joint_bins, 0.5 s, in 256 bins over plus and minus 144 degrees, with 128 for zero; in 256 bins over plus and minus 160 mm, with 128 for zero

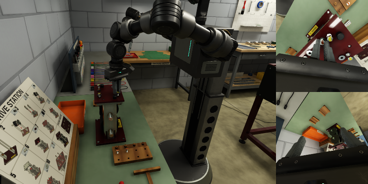R joints 119 70 -99 125 -70 19 95, 454 -334 1122, 25 40 -88, -85 53 0, 100. L joints 113 18 -121 91 -66 21 102, 567 177 1022, 0 0 -100, 86 51 0, 12. Torso joints 763. Camera 667 950 1394, -24 -87 -43, -97 24 4

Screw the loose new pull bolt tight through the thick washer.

128 128 128 128 128 128 128 231 131 127 123 131 133 129 74 14 129
